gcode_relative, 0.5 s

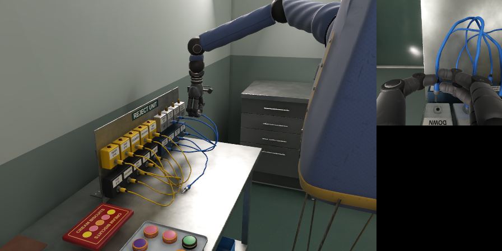R 733 -641 164, 1 0 -100, 5 100 0, 2, tips 0 -16 159, 15 6 160, -15 11 159. Base. Camera 148 821 689, 37 -86 -35, -92 -39 -2

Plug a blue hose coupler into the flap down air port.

G91 G1 X1.9 Y-0.1 Z-1.2 A0.0 B0.0 C0.0 S0.0
M100 (thumb) 0.0 -2.7 1.7
M100 (index) 0.0 1.0 1.0
M100 (middle) 0.0 2.0 1.0
